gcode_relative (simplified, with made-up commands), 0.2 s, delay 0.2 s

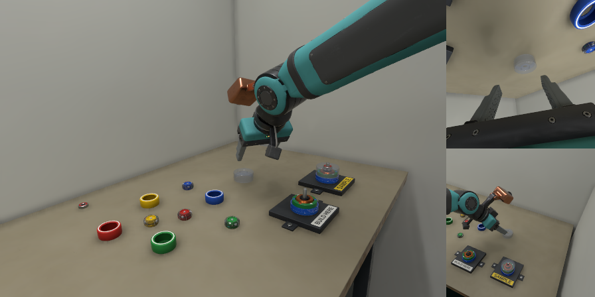R 529 -346 89, 44 -48 -76, 73 68 0, 71. Base. Camera 288 268 300, 46 -84 -28, -88 -46 -4

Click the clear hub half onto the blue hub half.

G91 G1 X5.4 Y-3.8 Z-19.0 A0.5 B-0.1 C1.4 S70.8
